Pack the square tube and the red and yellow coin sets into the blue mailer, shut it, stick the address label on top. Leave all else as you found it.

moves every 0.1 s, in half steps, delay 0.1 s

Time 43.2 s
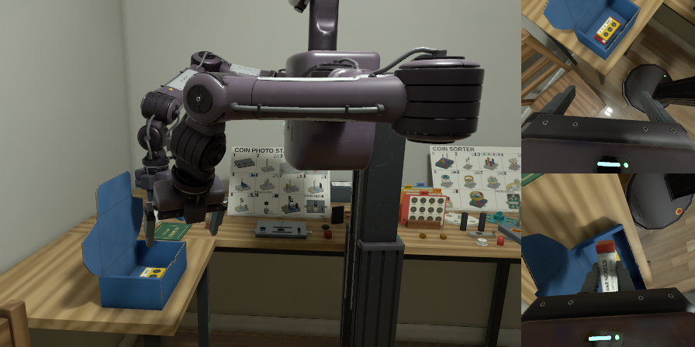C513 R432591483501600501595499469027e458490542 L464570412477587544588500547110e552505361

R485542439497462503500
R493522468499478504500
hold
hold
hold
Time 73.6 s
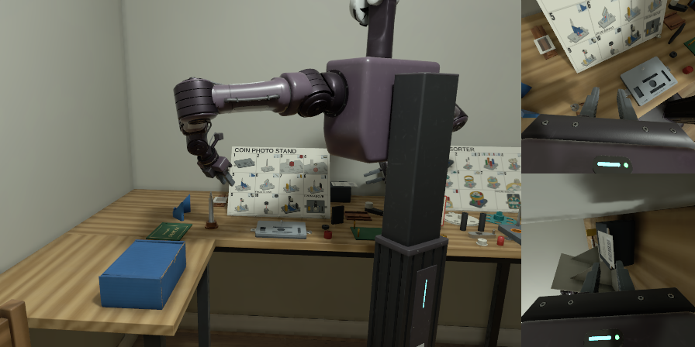C513 R623604675406534506534594498026e680527604 L473584574541574553579500438030e463509467

R461520510
R466514505e489512504
R469510501
R474508498
R482504498
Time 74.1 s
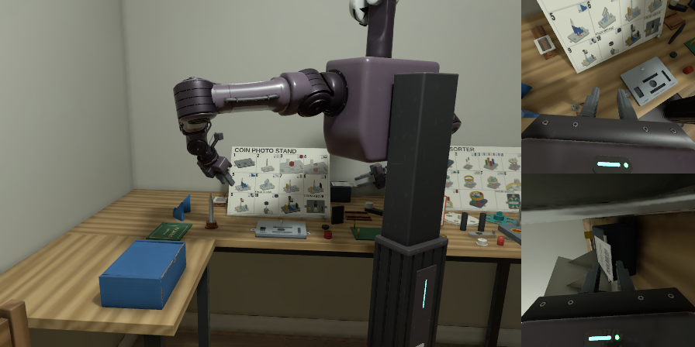C513 R613609677406534506534594498026e676530606 L473584574541574553579500438030e463509467

hold
hold
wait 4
R502498498
hold
hold
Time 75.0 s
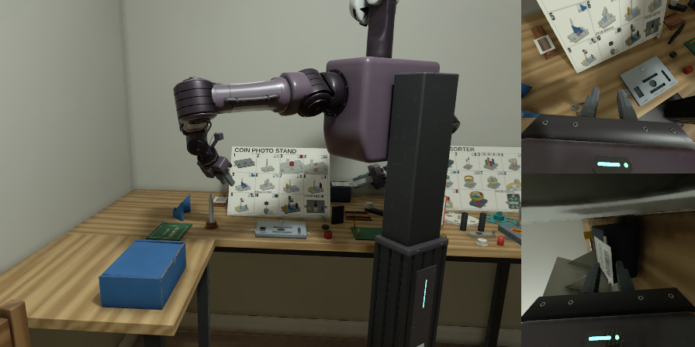C513 R612609677406534506534594498026e676530606 L473584574541574553579500438030e463509467

hold
R501498496500502500474
hold
R500496498
hold
hold
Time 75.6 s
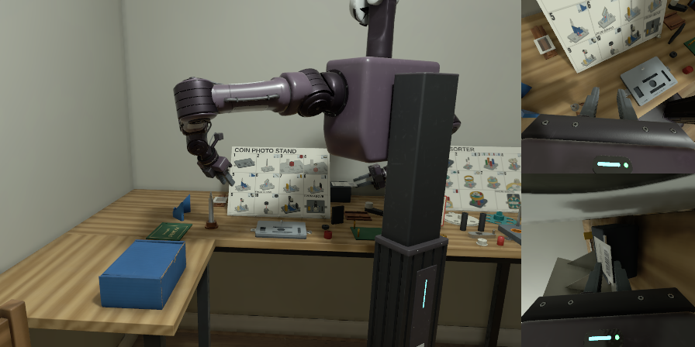C513 R612609677406534507534594497012e676530606 L473584574541574553579500438030e463509467

hold
hold
hold
hold
hold
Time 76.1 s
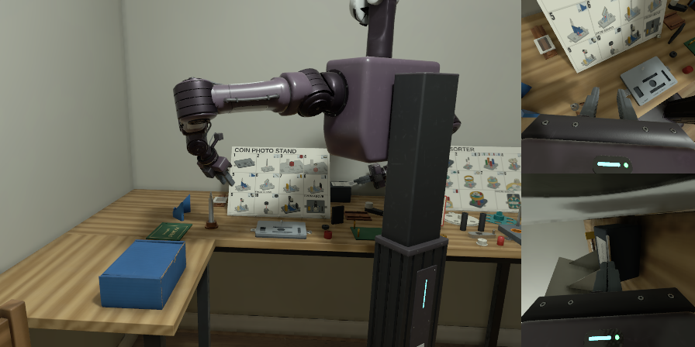C513 R612608677406533507533594498001e676530606 L473584574541574553579500438030e463509467

R495478497
R488452497
R484436497
R486432491
R490430479500498498500
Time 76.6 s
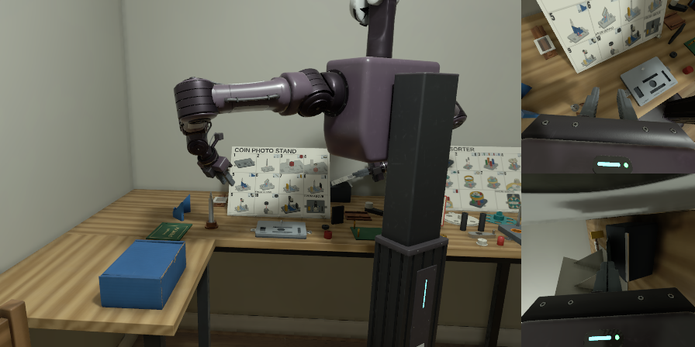C513 R609596676406534507534594497000e682521604 L473584574541574553579500438030e463509467

R495426466498496500500
R500414445498494502500
R504406425498490502500
R503406413496490499500
R496408407496490499500
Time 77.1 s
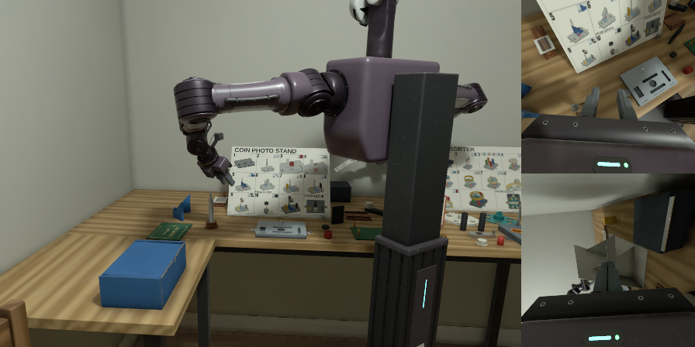C513 R609573660406535501535594497000e694503591 L473584574541574553579500438030e463509467

R482416402496488499500
R469428397498488500500
R456442394498486500500e517470449
R445454394498484500500
R435466396498484500500
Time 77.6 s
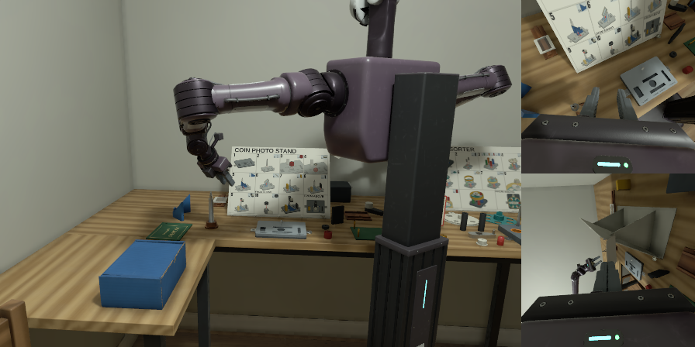C513 R599554632407536489536593499000e700492576 L473584574541574553579500438030e463509467

R428476396498484500500
R422484399498484500500
R416492406498484498500
R408502414500480500500
R404512424502478502500
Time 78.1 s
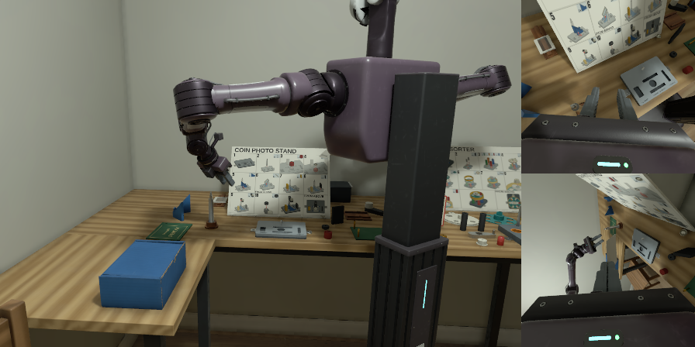C513 R579551607410537476538593503000e700492578 L473584574541574553579500438030e463509468

R399524439502476502500
R394536452502476500500
R393546464504476501500
R395550475503474503500e388592592
R395556485502472502500e374576581
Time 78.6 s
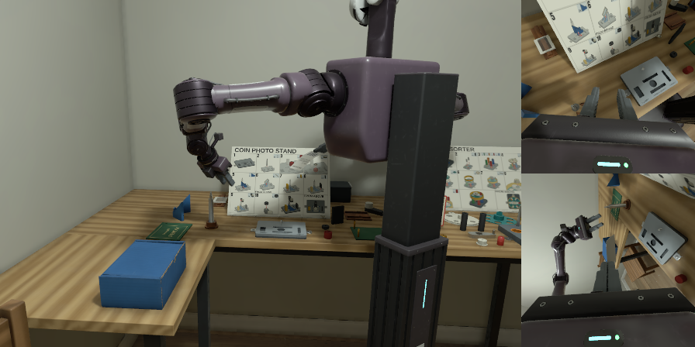C513 R546562593419536454533593514000e677520610 L472584574541574553579500438030e463509467

R395560492502472502500
R397562496502474502500
R400560499503476503500
R412554499503478503500
R431544499502482502500
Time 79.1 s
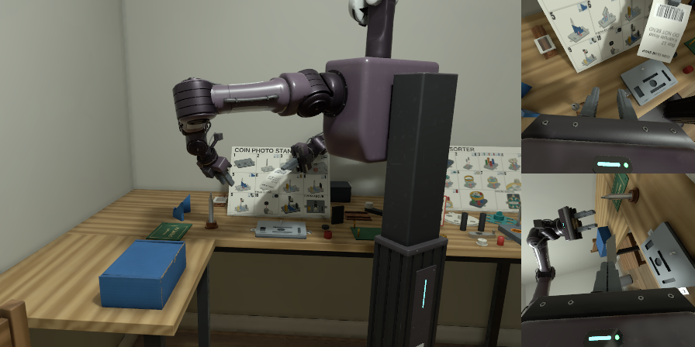C513 R517579592432535435526594523000e639534622 L472584574541574553579500438030e463509467

R464524498502490502500
hold
R506498501
hold
hold
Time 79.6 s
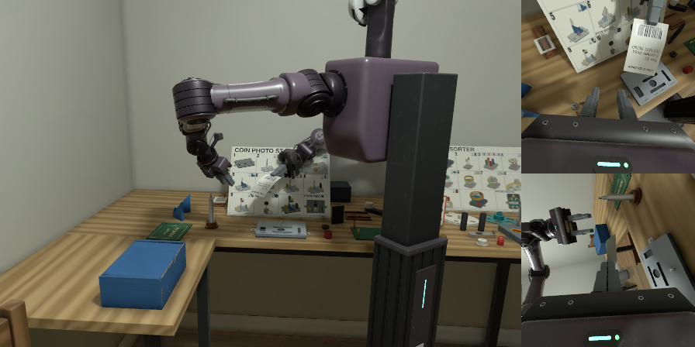C513 R512582592435534432523594525000e631534622 L473584574541574553579500438030e463509467

B500504506
B500510517
B499517530
B499524541
R497498493500500498500 B499530550
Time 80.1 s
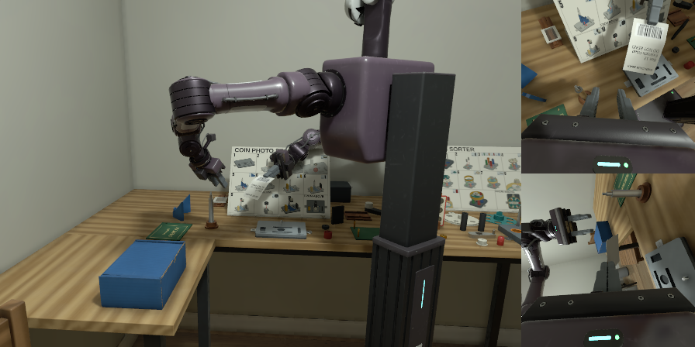C513 R503582584439534428522594526000e622534622 L464584564538575555583500444030e462509459

B498534558
B497538566
R503498497 B497541571
B497543573
B496544575
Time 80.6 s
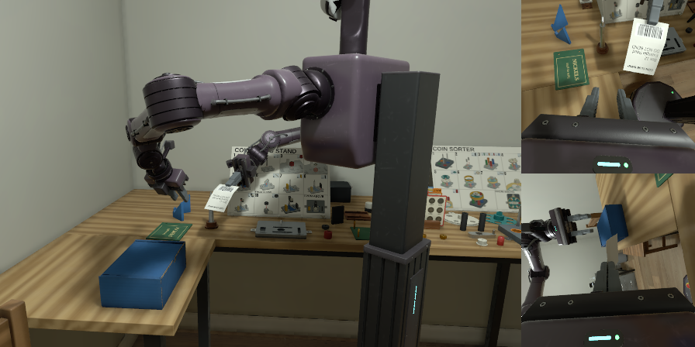C513 R467582543462535414514594531000e569534611 L436584513521574563595500468030e463509409

B496543574
B497540570
B497537565
B497534559
B498530551
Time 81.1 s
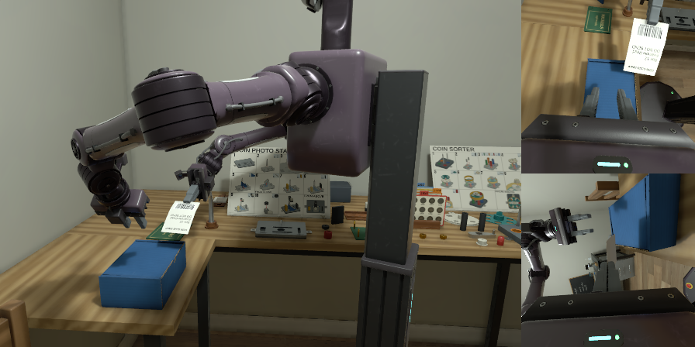C513 R446582495485535407506594534000e526534589 L423584458504574567600500494030e477509365

B499524541
B500517530
B500510518
hold
hold
